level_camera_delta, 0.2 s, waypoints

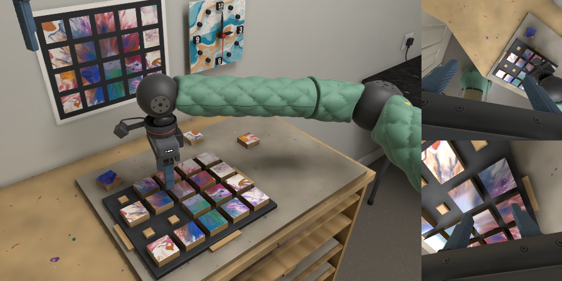R -105 529 637, 0 100 0, -37 0 93, 64. L -314 180 486, 0 100 0, 58 0 81, 110. Camera 611, 0 56 83, 100 -1 0

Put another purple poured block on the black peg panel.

R514500564500539500500 L500500501500500500500
